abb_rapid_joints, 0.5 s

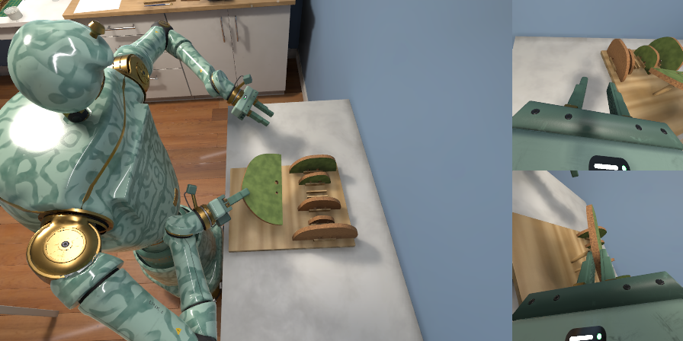R joints 69 40 -114 142 -12 -87 -129, 378 -28 158, 79 57 -20, 38 -21 90, 11. L joints 16 79 -33 135 26 -38 -112, 468 269 154, 80 -35 -50, -40 -92 0, 36. Torso joints 308. Base. Camera 430 -378 855, -2 52 -85, 100 -4 -4
T_ROB_R: MoveAbsJ [68.8,40.0,-114.0,141.9,-12.3,-86.6,-129.4], vmax, fine, tool0;
T_ROB_R: g_MoveTo 11.1;
T_ROB_L: MoveAbsJ [16.2,79.4,-33.4,135.5,25.6,-38.2,-112.0], vmax, fine, tool0;
T_ROB_L: g_MoveTo 36.2;
Set_torso [307.7];
Set_base [0.0,0.0,0.0];

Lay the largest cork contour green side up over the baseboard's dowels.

T_ROB_R: MoveAbsJ [64.2,37.6,-123.2,135.4,-29.8,-94.0,-136.0], vmax, fine, tool0;
T_ROB_R: g_MoveTo 0.0;
